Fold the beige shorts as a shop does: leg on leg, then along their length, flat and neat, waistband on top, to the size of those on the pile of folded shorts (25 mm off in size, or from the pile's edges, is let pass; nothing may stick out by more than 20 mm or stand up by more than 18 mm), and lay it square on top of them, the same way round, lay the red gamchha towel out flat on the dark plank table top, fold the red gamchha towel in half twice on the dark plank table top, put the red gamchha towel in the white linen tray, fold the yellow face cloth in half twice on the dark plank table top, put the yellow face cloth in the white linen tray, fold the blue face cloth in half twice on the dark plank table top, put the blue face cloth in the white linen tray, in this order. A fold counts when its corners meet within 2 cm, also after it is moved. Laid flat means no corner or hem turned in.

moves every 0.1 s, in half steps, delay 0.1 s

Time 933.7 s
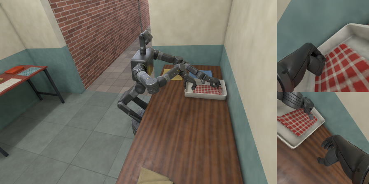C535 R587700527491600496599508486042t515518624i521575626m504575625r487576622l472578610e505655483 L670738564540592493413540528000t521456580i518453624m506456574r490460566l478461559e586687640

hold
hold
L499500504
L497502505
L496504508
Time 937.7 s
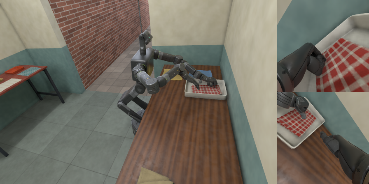C535 R587700527491600496599508486000t556589585i518603625m504604625r484612618l462608598e505655483 L666741573540591492413541528000t521456580i517453624m506456574r490460566l478461559e588689652

Rt470462493i499468498m499461456r504449449l512444459
Rm500491477r502486464l510480462
Rt491490497i500497499m501499492
Rt496497499m501500495r501499495l501500495
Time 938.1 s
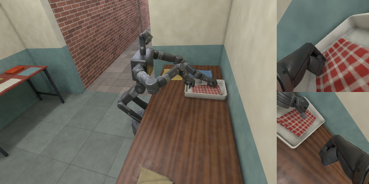C535 R587700527491600496599508486000t525547582i517553626m505544578r490541569l477538562e505655483 L666741573540591492413541528000t521456580i517453624m506456574r490460566l478461559e588689652

R505498503501500497500t498498499i500496499r500500498l500500498
R516500505503502495500 L499496503i500499500
R532502509505506488500 L499494503
R550504513505510484500t499500499 L499492503498502501500
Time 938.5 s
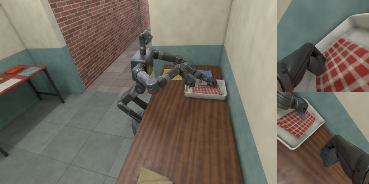C535 R589700528493600497599506485000t522544581i517548625m506544574r490540566l478538559e506655483 L666740573540591492413541528000t521456580i517454624m506456574r490460566l478461559e588689652

R561506514506512479500 L501490504496502501500
R564506515508510479500 L501490504496502501500i500498501
R564508515507510477500e529514512 L501490504496502501500
R564510515508510479500e532512515 L499490504494502502500
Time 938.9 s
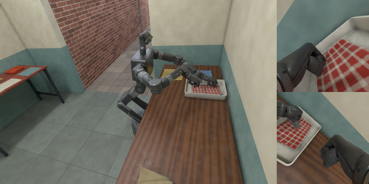C535 R602702530506600502597494478000t521544580i517548625m506544574r490540566l478538559e511658485 L666739573539591490413541528000t521456580i518454624m506456574r490460566l478461559e589689653

R564512515506508479500 L499492504494502502500
R564510515506506479500 L499492504494502502500
R564512515506506479500 L499496503494504502500
R563512513507504481500 L499494503494504500500
